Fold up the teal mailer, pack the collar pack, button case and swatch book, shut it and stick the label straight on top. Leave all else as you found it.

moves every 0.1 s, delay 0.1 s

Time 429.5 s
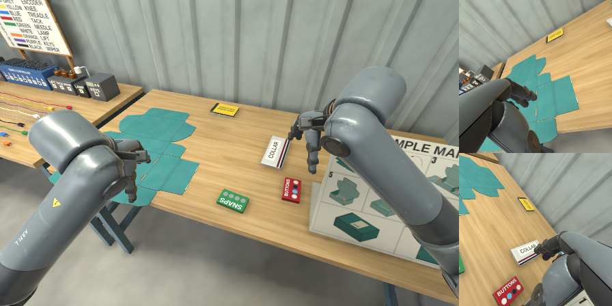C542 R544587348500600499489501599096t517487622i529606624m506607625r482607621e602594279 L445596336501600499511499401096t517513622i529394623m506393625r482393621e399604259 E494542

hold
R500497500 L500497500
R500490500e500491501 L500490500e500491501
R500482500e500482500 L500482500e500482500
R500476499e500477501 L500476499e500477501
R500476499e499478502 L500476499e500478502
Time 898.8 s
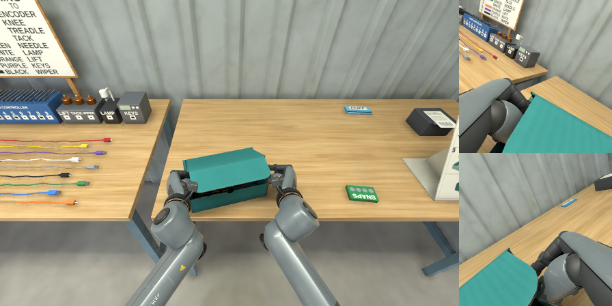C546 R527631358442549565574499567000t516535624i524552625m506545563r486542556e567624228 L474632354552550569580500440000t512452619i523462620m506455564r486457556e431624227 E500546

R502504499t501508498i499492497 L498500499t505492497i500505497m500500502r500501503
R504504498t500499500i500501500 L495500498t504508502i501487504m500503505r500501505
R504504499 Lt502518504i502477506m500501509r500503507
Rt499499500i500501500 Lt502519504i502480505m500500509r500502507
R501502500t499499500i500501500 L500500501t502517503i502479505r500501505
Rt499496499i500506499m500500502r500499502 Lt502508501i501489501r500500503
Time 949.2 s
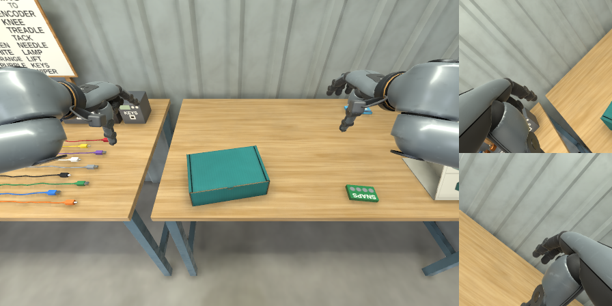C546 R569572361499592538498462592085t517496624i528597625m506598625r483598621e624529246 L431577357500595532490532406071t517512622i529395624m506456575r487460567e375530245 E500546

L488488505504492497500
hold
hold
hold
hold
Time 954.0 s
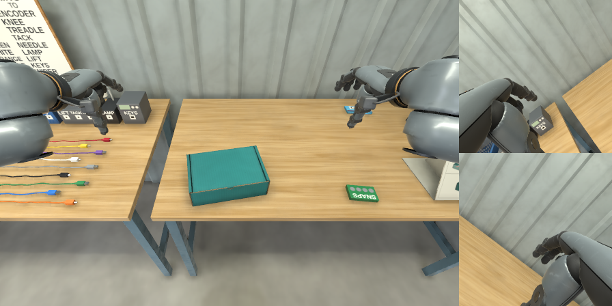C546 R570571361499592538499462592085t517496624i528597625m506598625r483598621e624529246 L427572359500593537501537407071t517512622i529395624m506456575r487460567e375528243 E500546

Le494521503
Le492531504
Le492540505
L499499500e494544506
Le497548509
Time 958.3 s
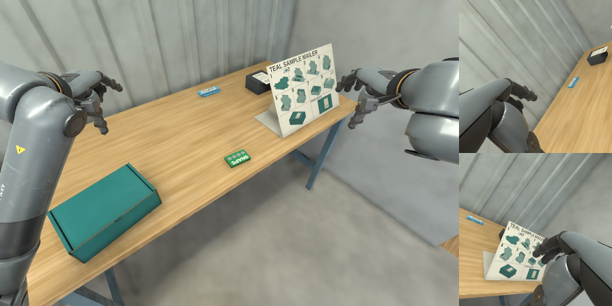C546 R570572360499592538499462592085t517496624i528597625m506598625r483598621e623528245 L427573359500593538501538407071t517512622i529395624m506456575r487460567e401604264 E500546

R499499500 B500500447
L499500499 B500500456
L498500499 B500500465
R499500500 B500500476
R498500501 B500500487
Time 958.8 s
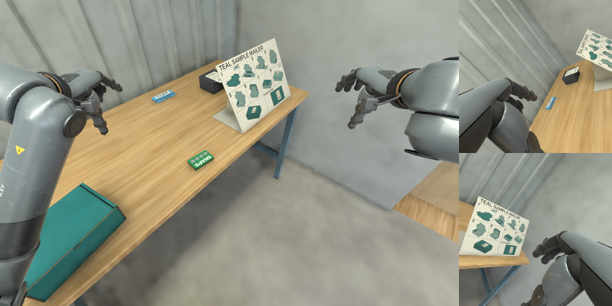C546 R570572360499592538499462592085t517496624i528597625m506598625r483598621e623528244 L427573359500593538501538407071t517512622i529395624m506456575r487460567e401604265 E500546

L498500500 B502500496
B507500498
R499500501 B515500496
B523500493
R501502503500500500500 B531500489
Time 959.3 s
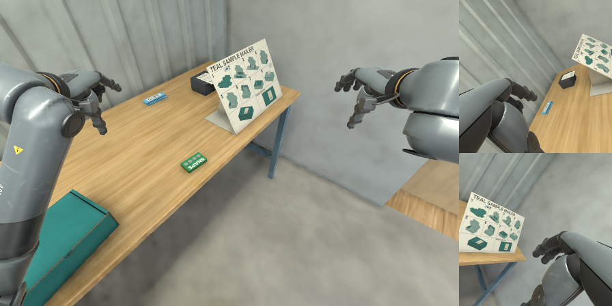C546 R570571361499592539499461592085t517496624i528597625m506598625r483598621e624529247 L427573359500592538501538408071t516512622i529395624m506456575r487460567e401604265 E500546

B540500486
B547499484
B553499483
B558499481
B563499481
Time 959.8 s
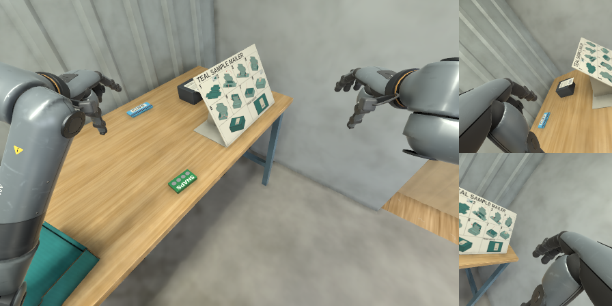C546 R570572361499592539499461592085t517496624i528597625m506598625r483598621e624529246 L427573359500593538501538407071t517512622i529395624m506456575r487460567e401604264 E500546

L501500501 B566499479
B569499479
B570499478
B570498477
B569498478
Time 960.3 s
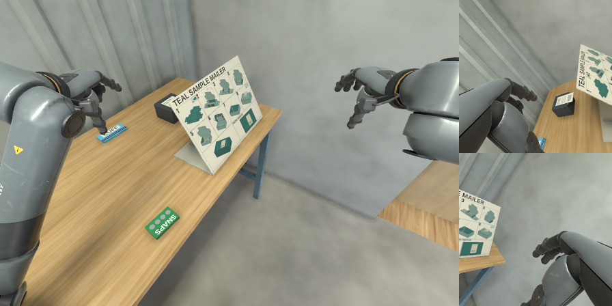C546 R570572361499592539499461592085t517496624i528597625m506598625r483598621e624529246 L427573359500593538501538407071t517512622i529395624m506456575r487460567e401604264 E500546

B568499480
B564499482
B559499481
L499500498 B555499482
B549499486
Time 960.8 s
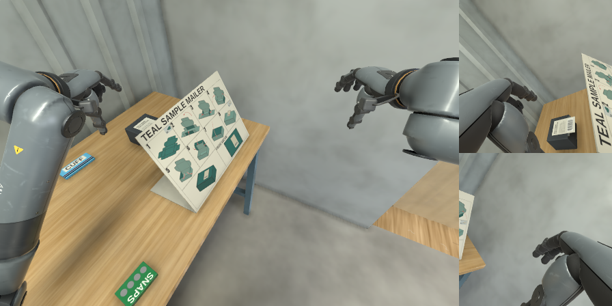C546 R570572361499592538498462592085t517496624i528597625m506598625r483598621e624529245 L427573359500593537501537407071t517512622i529395624m506456575r487460567e401604263 E500546

B542499487
B534499490
B526500493
L500498497 B517500496
B508500498
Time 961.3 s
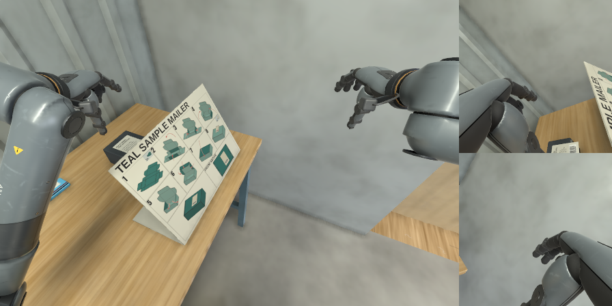C546 R570572361499592538499462592085t517496624i528597625m506598625r483598621e624529245 L427573359500593537501537407071t517512622i529395624m506456575r487460567e401604263 E500546

hold
hold
hold
hold
hold
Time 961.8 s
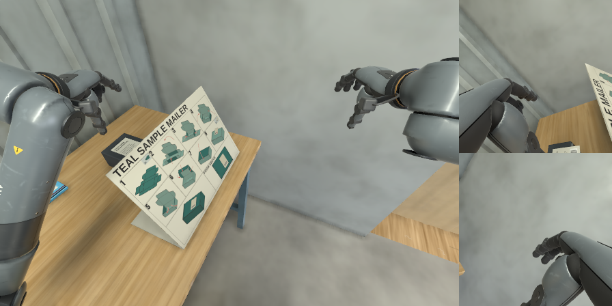C546 R570572361499592539499461592085t517496624i528597625m506598625r483598621e624529246 L427573359500593538501538407071t517512622i529395624m506456575r487460567e401604264 E500546

hold
hold
hold
hold
hold
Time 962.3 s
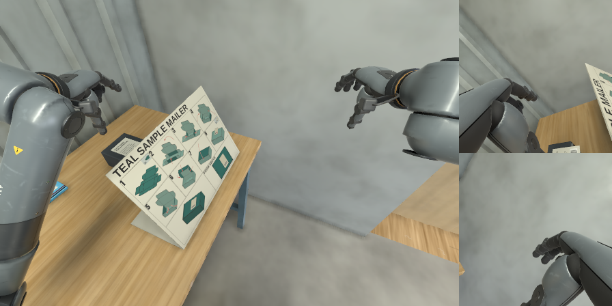C546 R570572361499592539499461592085t517496624i528597625m506598625r483598621e624529246 L427573359500593538501538407071t517512622i529395624m506456575r487460567e401604264 E500546

hold
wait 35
Lm500500507r500501503
Lm500494527r500501519
Li500499500m500468545r499479546
Lm500446539r496444550
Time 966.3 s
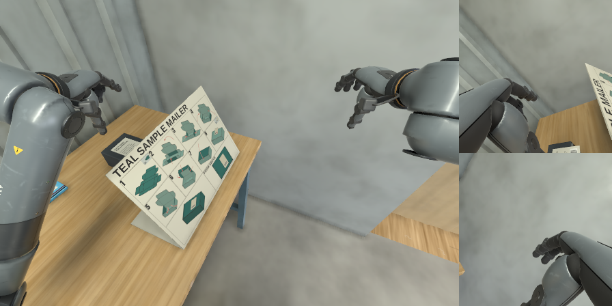C546 R570572361499592539499461592085t517496624i528597625m506598625r483598621e624529246 L427573359500593538501538407072t516512622i529395624m506454595r487462580e401604264 E500546

Lm500451520r495440532
Lr496456507
Lm500485500r498481498
Lm500491499r499491498
hold
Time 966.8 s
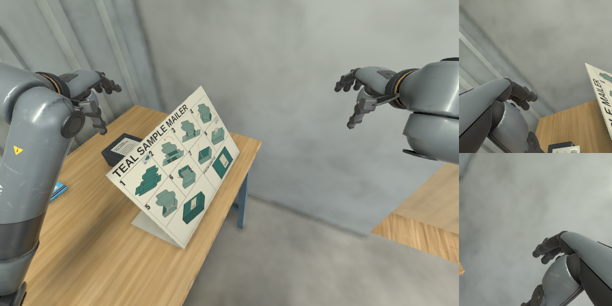C546 R570572361499592539499461592085t517496624i528597625m506598625r483598621e624529246 L427573359500593538501538407096t516513622i529395624m506398625r482397622e401604264 E500546

hold
hold
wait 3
L494518505502506500500t500489502i500505501m500506501r500505500
L487536511504513500500t500483502i499511501m500512501r501511500
L483544513505515499500t500484501i499510500m500512500r501511500
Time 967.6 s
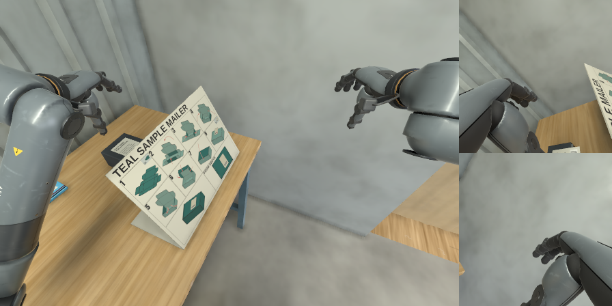C546 R570572361499592539499461592085t517496624i528597625m506598625r483598621e623529246 L425578360502592539495539408092t517506623i528400625m506396625r482396621e401608257 E500546

L483543513505515499500t500489500i499508499m500511500r501511500
L484543513505515499500t500490500i499507499m500511500r501511500
L485543513505514499500t500487500i499511500m500512500r501511500
L486541511504513499500t500486500i499511500m500512500r501511500
L489540509502511500500t500490500i499511500m500512500r501512500
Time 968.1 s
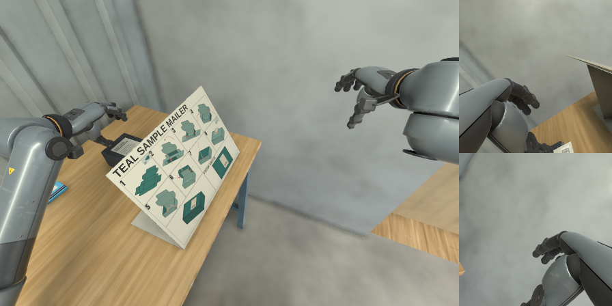C546 R570572361499592539499461592085t517496624i528597625m506598625r483598621e624529246 L418599367515588545473547416057t517488624i527414625m506414625r484413621e401610247 E500546

L492542506499506501500t500497500i499512500m500512500r501512500
L496542503495502502500t500498500i499505500m500506500r500505500
L499526501t500501500i500502500m500501500r500505500
L500508500t501493498i500504499m500502499
Lt500498500i500503500m500502500
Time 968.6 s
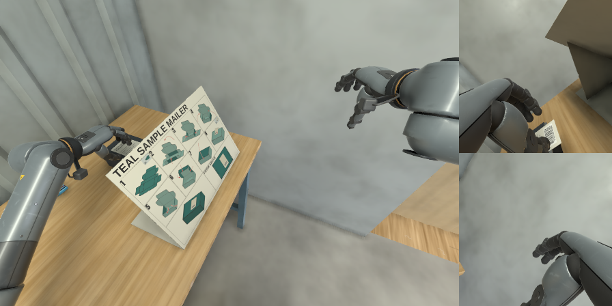C546 R570572361499592539499461592085t517496624i528597625m506598625r483598621e624529245 L415619370518590540464544418035t517479624i526427625m506428625r485427621e400610245 E500546

Lt500494499i500504499m500503499
L500501500501500500500t500501500i500500501m500501500
L499507499506500497500i500499500
L498513497513500494500
L497516496516500493500e515512481
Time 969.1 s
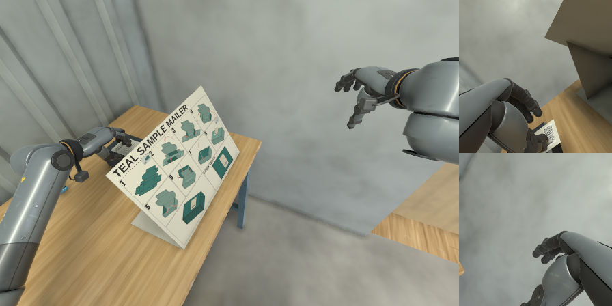C546 R570572361499592539499461592085t517496624i528597625m506598625r483598621e624529245 L415621369520588544464548420029t517475623i526430625m506430624r485430621e401611244 E500546

L496517496516500493500e515511484
L496518497516500493500e515509488
L496518497516500493500e518510493
L496518498516500493500
L496517498516500493500
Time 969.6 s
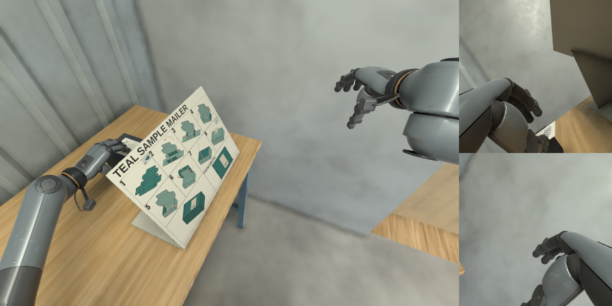C546 R570572361499592539499461592085t517496624i528597625m506598625r483598621e624529246 L413631368531565570474576441030t517476623i526430625m506430624r485430621e413618236 E500546

L499514501514500494500
L502511506511500496500
L504507511506500498500
L505504513
L506502515
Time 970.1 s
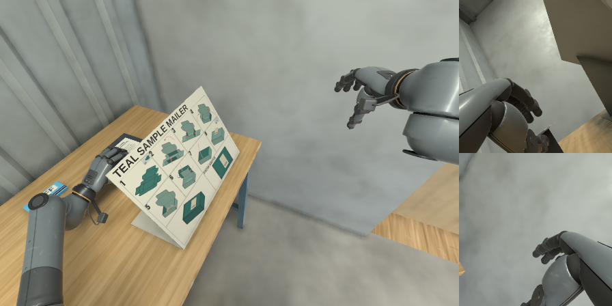C546 R570572361499592539499461592085t517496624i528597625m506598625r483598621e624529246 L414636371535547581481588457030t517476623i526430625m506430624r485430621e422622242 E500546

L507501515
L507501515
L506501514
L504501509
hold
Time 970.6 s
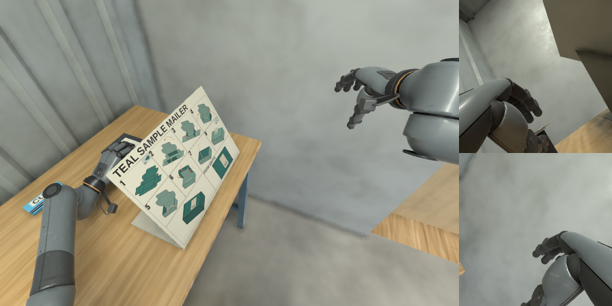C546 R570572361499592539499461592085t517496624i528597625m506598625r483598621e624529246 L417637379535547581481588457030t517476623i526430625m506430624r485430621e423621250 E500546

hold
hold
Lt500499500i500502500m500502500r500504500
Lt500497500i500504500m500505500r501506500
Li500504500r501506500
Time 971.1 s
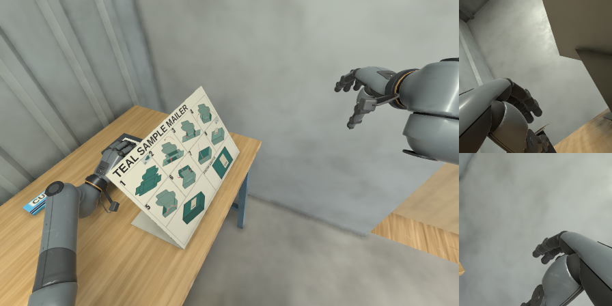C546 R570572361499592539499461592085t517496624i528597625m506598625r483598621e624529246 L417637380535548581481588457029t517476623i526430625m506430624r485430621e423621251 E500546

Lt500497500i500505500m500505500r501506500
Lt500497500i500505500m500505500r501506500
Li500505500m500505500r501506500
Lt500497500i500505500m500505500r501506499
Lt500497500i500505500m500505500r501506499
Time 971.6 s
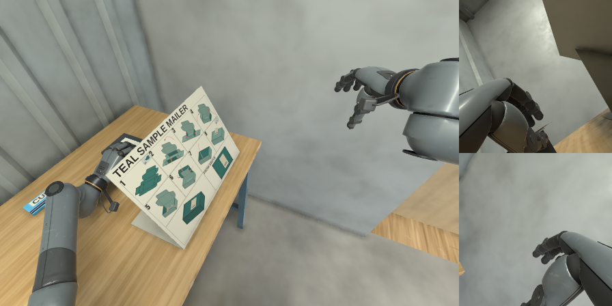C546 R570572361499592539499461592085t517496624i528597625m506598625r483598621e624529246 L417637380535548581481588457017t517472623i525437625m506438624r486441621e423621250 E500546

Lt500497500i500505500m500505500r501506500
Lt500497500i500505500m500505500
Lt500496500i500505500m500505500
Li499505500m500504500
Lt499496501
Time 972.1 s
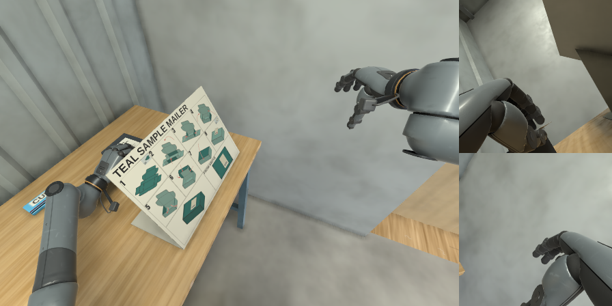C546 R570572361499592539499461592085t517496624i528597625m506598625r483598621e624529246 L417637380535548581481588457005t517467623i524445625m506446625r487448621e423621250 E500546

Lt499496501
Lt500495500
Lt500493500
Lt501493498i500505499m500503499r500504500
Lt501488496i499508497m500505498r500503499
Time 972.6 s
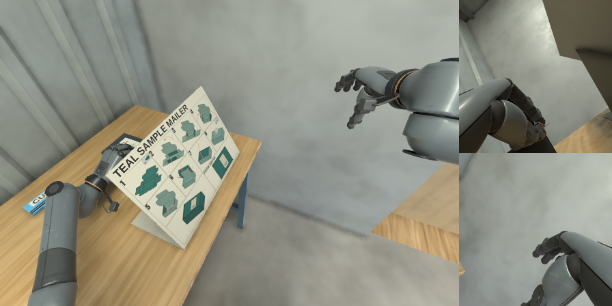C546 R570572361499592539499461592085t517496624i528597625m506598625r483598621e624529246 L417637380535548581481588457000t517463624i524448625m506447625r487448621e423621250 E500546

Lt502484493i499511495m500507496r500504498
Lm500505497r500504498
Lt502483493i499511496m500506497r500503499
Lt502483494m500506498
hold
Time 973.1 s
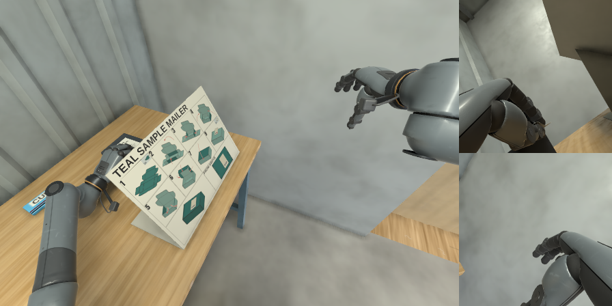C546 R570572361499592539499461592085t517496624i528597625m506598625r483598621e624529246 L417636380535547581480588457000t516461623i524449625m506449624r487450621e423621251 E500546

L500500499i499510496
L501496499r500503498
L503491498
L502483498
L500476499e490498494
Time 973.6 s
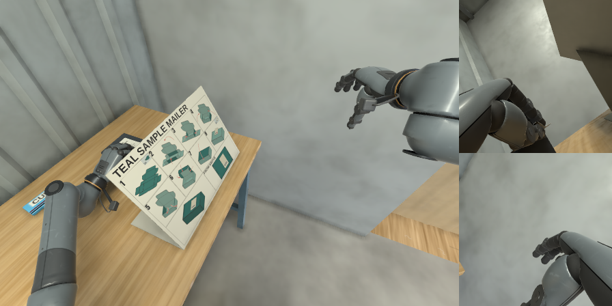C546 R570572361499592539498461592085t517496624i528597625m506598625r483598621e624529245 L418635379535548581481588456000t516462624i524450625m506450625r487450621e423621249 E500546

L497473498r500501500
L497473496
L497474495
L498474494
L498473494501501500500
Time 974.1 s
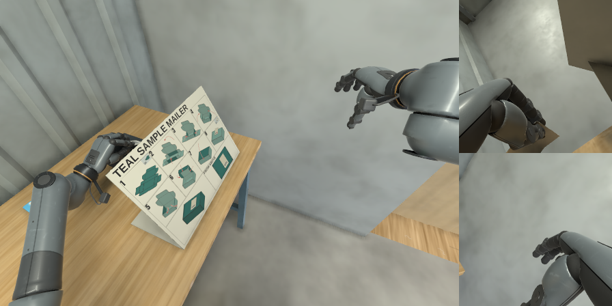C546 R570572361499592539498461592085t517496624i528597625m506598625r483598621e624529246 L417621378535548581481588456000t516462624i524450625m506450625r487450621e418620245 E500546

L499475494
L499484497
hold
hold
L500500500
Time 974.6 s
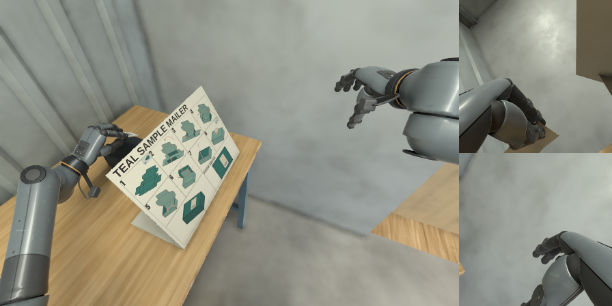C546 R570572361499592539499461592085t517496624i528597625m506598625r483598621e624529246 L416612376536547581480588457000t516462624i524450625m506450625r487450621e414618243 E500546

hold
B495500503
B485500509
B475500516
B465499522
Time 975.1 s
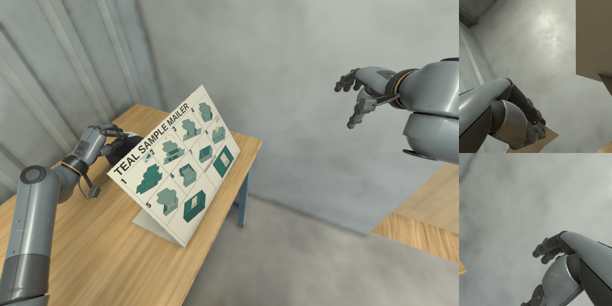C546 R570572360499592538499462592085t517496624i528597625m506598625r483598621e623529244 L416612375536548580480588457000t516462624i524450625m506450625r487450621e414618242 E500546

R499497496 L499498496 B456499528
L498499497 B448498532
R499499499 B442498535
B438498538
B435498538
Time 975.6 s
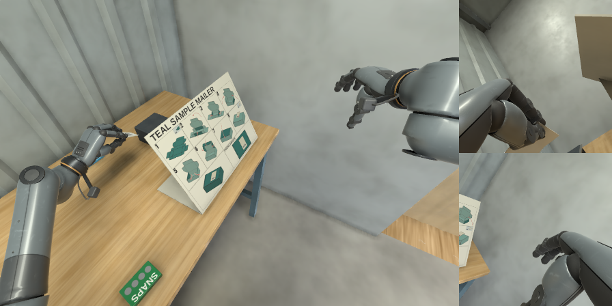C546 R570572361499592538498462592085t517496624i528597625m506598625r483598621e624529245 L415612376536547581480588457000t516462624i524450625m506450625r487450621e414618242 E500546

L501499499500499500500 B433497540
B433497541
B435497539
B438498535
Lt504483494 B443498532
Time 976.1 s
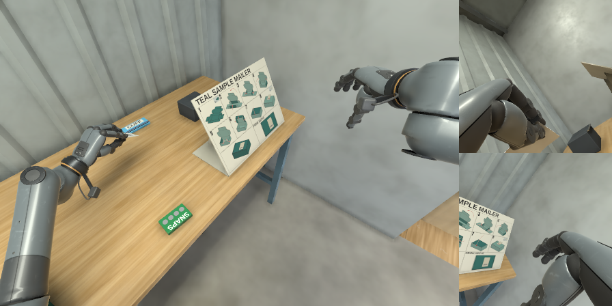C546 R570572361499592539498461592085t517496624i528597625m506598625r483598621e624529246 L416612376535547581481588457000t516462624i524450625m506450625r487450621e414619243 E500546

B450499529
B459499525
B467499519
R501502503 B476499514
R502502502 L501501503 B487500507
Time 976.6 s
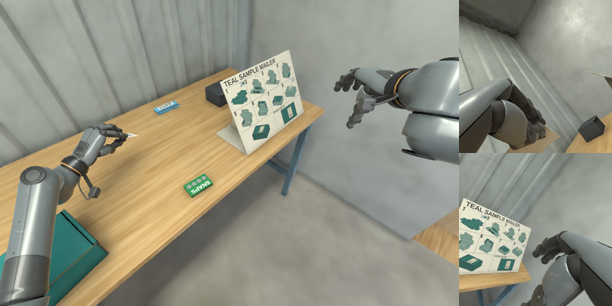C546 R570571361499592539499461592085t517496624i528597625m506598625r483598621e624529247 L416611376535547581481588457000t517462624i524450625m506450625r487451621e414619243 E500546

B496500503
B500500508
B501500519
R498499500 L498500499 B501500531
R497498499 B500500541
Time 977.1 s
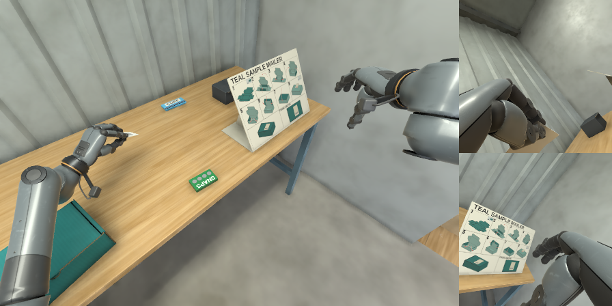C546 R570572361499592539499461592085t517496624i528597625m506598625r483598621e623529245 L416612376535547581481588457000t517462624i524450625m506450625r487451621e414619242 E500546

B500500550
B500500557
L500500500 B500500563
R499500500 L499500500 B500500568
B500500573
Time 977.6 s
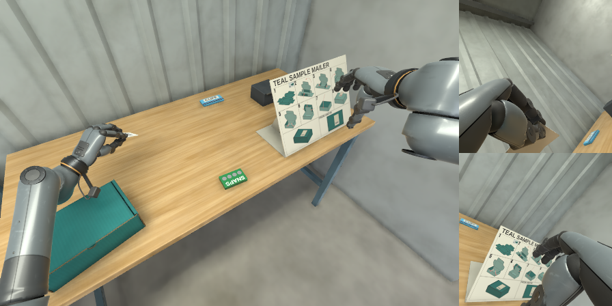C546 R570572361499592539499461592085t517496624i528597625m506598625r483598621e624529246 L415612376535547581481588457000t517462624i524450625m506450625r487451621e414619242 E500546

L499500499 B500500577
R499500500 B500500581
B500500582
B500500581
B500500578
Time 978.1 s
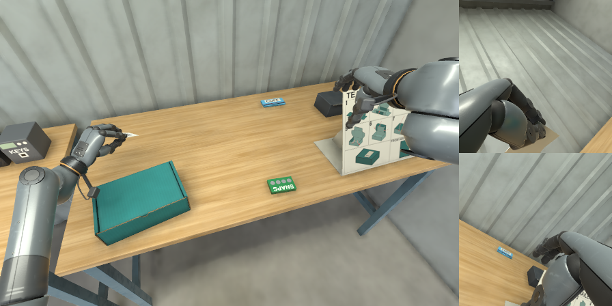C546 R569572361499592539498461592085t517496624i528597625m506598625r483598621e624530246 L415612376535547581481588457000t517462624i524450625m506450625r487451621e414619242 E500546

B500500576
B500500572
B500500566
Lt502483494 B500500558
R501500500 B500500551
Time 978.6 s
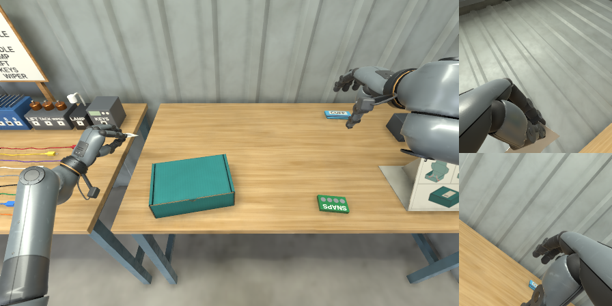C546 R569572361499592539498461592085t517496624i528597625m506598625r483598621e624530246 L415612375535547581481588457000t517462624i524450625m506450625r487451621e414619242 E500546

B500500543
R502500499 L501500500 B500500533
B500500523
L502499501 B501500513
R502500499 L502499501
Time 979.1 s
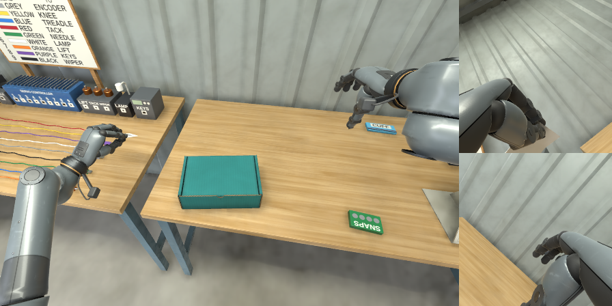C546 R570572361499592539499461592085t517496624i528597625m506598625r483598621e624529246 L415612376535547581481588457000t517462624i524450625m506450625r487451621e414619242 E500546

hold
hold
hold
hold
hold
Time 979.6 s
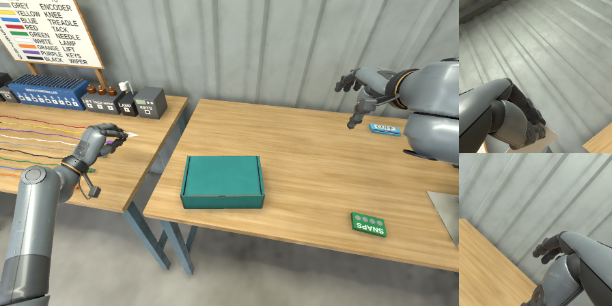C546 R570572361499592539499461592085t517496624i528597625m506598625r483598621e624529246 L416612376535547581481588457000t517462624i524450625m506450625r487451621e414619243 E500546

R494509502498493498500t500502500i500498500m500499500r500498500 L514500493500508500500
R488518503496485497500t500507500i499493500m500493500r501492500 L528499485500516500500
R486522503495483497500t500512500i499488500m500489500r501488500 L533499483500519500500
R485522503495483497500t499511500i499488500m500489500r501488500 L533500483500520500500
R485522503495482496500t499511500i499488500m500488500r501488500 L533500484499520500500
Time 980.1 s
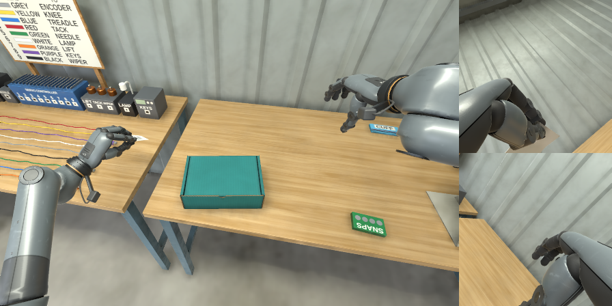C546 R566578361496594534481466592071t517503624i528590625m506591625r484590621e624533249 L426611371549547573473588461000t517462624i524450625m506450625r487451621e414618243 E500546

R485522503495482496500t500511500i499488500m500488500r501488500 L533500484499520500500
R485521504495483497500t500510500i499490500m500488500r501490500 L534500485500520500500
R485521503495483496500t500508500i500495500m500494500r500495500 L535500486500520500500
R485521503495483496500t500502500i500497500m500496500r500497500 L537501486500519500500
R485522504495483496500t500503500i500499500 L537502487500518500500
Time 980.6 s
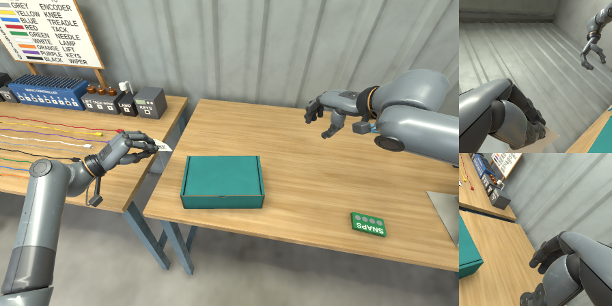C546 R557590363494597523450477583039t517519624i526573625m506574625r485574621e624541258 L445611361572547551461588473000t517462624i524450625m506450625r487451621e413617247 E500546

R485521504495482496500t500504499i500496499m500497499 L539503487499516500500e502498511
R485522503495482496500t500502500i500499500m500500499 L541503488499515500500e503499511
R485521503495483497500i500501500 L542504489500515500500e507500513
R484522503495483497500m500501500 L543504490500515499500e510500516
R484521503495482496500i500501500 L543504490500515500500
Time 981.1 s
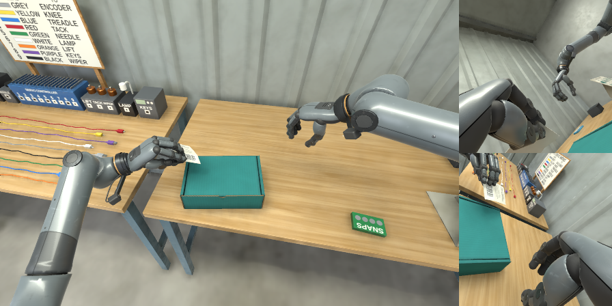C546 R549603364494599511424489564034t517522624i526571625m506572624r485572621e621550271 L467613354584547527455588486000t517462624i524450625m506450625r487451621e415617253 E500546

R485522503495482496500 L542505491500515500500
R485522503495483496500 L542505491500514500500
R485520503496484497500 L540504491500513500500
R491512502498490498500 L525502494500508500500
hold
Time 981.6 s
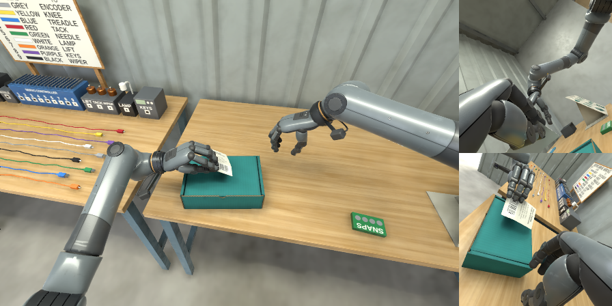C546 R540615365499600500407499536034t517521624i526572625m506572624r485572621e612559284 L491615348588547503453588499000t517462624i524450625m506450625r487451621e422617263 E500546

L500499499500501500500
hold
hold
hold
R500500500
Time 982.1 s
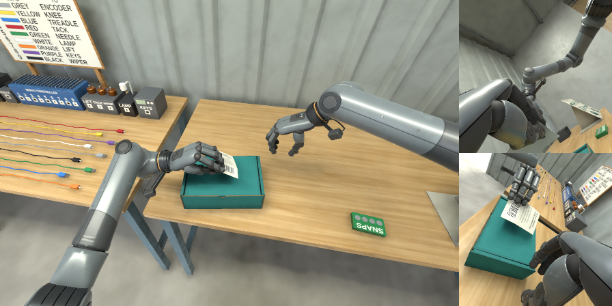C546 R540615365500600500406500533034t517521624i526572625m506572624r485572621e611559285 L493615347588547500453588500000t517462624i524450625m506450625r487451621e423616264 E500546

hold
L499500500
hold
hold
hold
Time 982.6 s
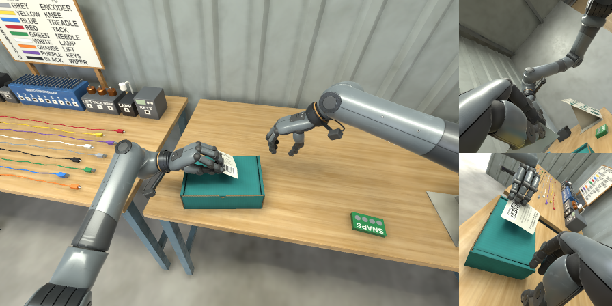C546 R540616365500600500406500533034t517521624i526572625m506572624r485572621e611559285 L492615347588547500453588500000t517462624i524450625m506450625r487451621e423616264 E500546

L502508500
L503515501
L504516502
L503514502
L500511500
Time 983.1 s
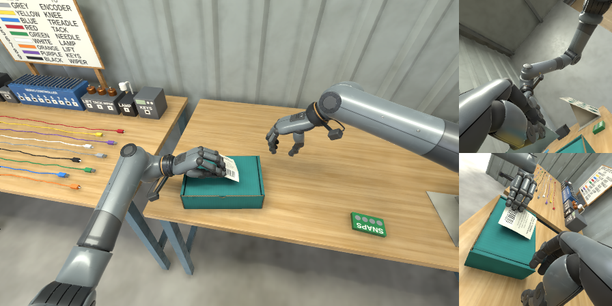C546 R540616365500600500406500533034t517521624i526572625m506572624r485572621e611559285 L494621348588547500453588500000t517462624i524450625m506450625r487451621e425617265 E500546

L498508499
L496508499
L495508500
L495508500i499510496m500505497r500500501
L496507500
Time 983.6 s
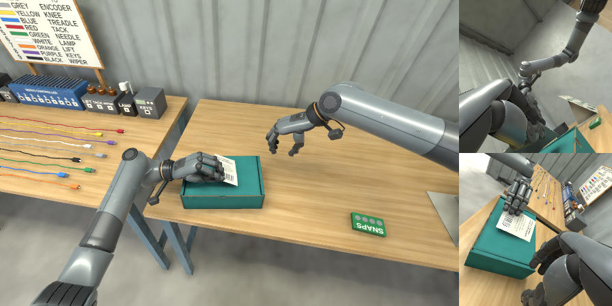C546 R540615365500600500406500533034t517521624i526572625m506572624r485572621e611559285 L492626348588547500453588500000t517462624i524450625m506450625r487450621e425617265 E500546

hold
L499501499r500503499
hold
hold
R477502502500496500500 L498503500
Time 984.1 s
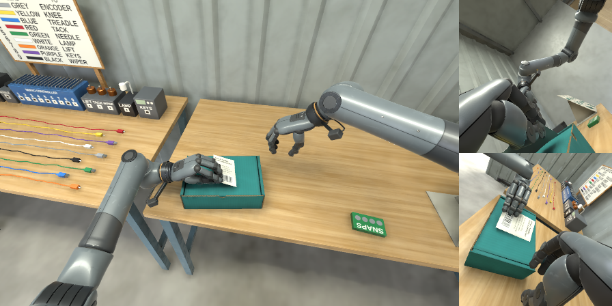C546 R540616365500600500406500533034t517521624i526572625m506572624r485572621e611559285 L491628348588547500453588500000t517462624i524450625m506450624r487451622e425617265 E500546

R455504505500492500500 L497506500
R446505506500491500500e470508529 L495507501
R447504504500490500500 L495507501
R455503501499491500500
R462503499498492501500 L501501499
